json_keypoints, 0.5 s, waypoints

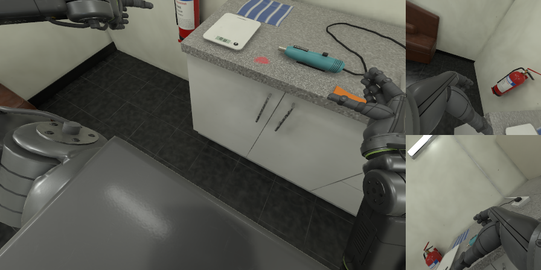R 472 -90 1033, 50 87 -4, 86 -49 17, 81, tips 13 -10 103, 18 89 104, 3 90 105, -11 90 102, -24 88 86. L 438 437 1058, 90 -8 -44, 7 -95 32, 81, tips 13 10 103, 18 -89 104, 3 -89 105, -11 -90 102, -24 -88 86. Camera 108 35 1273, 42 25 -87, 52 -85 0
{"right": {"points": [412.4, -194.3, 1037.8, 428.9, -65.9, 1024.9, 515.2, -114.7, 1041.9], "thumb": [12.5, -10.3, 103.3], "index": [17.8, 89.0, 104.3], "middle": [3.3, 89.6, 105.3], "ring": [-10.6, 89.9, 102.2], "little": [-23.6, 87.8, 85.8]}, "left": {"points": [330.6, 447.2, 1110.1, 441.6, 389.8, 1073.8, 434.8, 484.9, 1041.8], "thumb": [12.6, 10.3, 103.3], "index": [17.8, -89.0, 104.3], "middle": [3.3, -89.5, 105.3], "ring": [-10.6, -90.1, 102.1], "little": [-23.6, -87.9, 85.7]}}

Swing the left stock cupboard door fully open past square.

{"right": {"points": [412.3, -194.6, 1093.3, 428.9, -66.2, 1080.4, 515.1, -115.0, 1097.4]}, "left": {"points": [330.9, 446.8, 1166.4, 441.9, 389.4, 1130.1, 435.1, 484.5, 1098.1]}}
